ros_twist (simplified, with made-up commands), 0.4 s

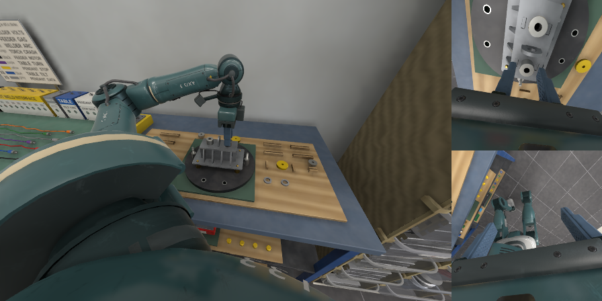R 303 -180 344, 0 0 -100, 0 -100 0, 110. L 365 373 145, -1 1 -100, 77 64 0, 36. Base. Head 49 40. Camera 85 65 440, 50 58 -64, 76 -65 0

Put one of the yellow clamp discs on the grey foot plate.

right_twist: {linear: {x: 0.000, y: 0.000, z: 0.000}, angular: {x: 0.00, y: 0.00, z: 0.00}}
right_gripper: {position: 0.110}
left_twist: {linear: {x: 0.152, y: -0.125, z: -0.009}, angular: {x: -0.02, y: 0.01, z: 0.00}}
left_gripper: {position: 0.048}
cmd_vel: {linear: {x: 0.000, y: 0.000}, angular: {z: 0.000}}
head: {pan: 0.00, tilt: 0.00}
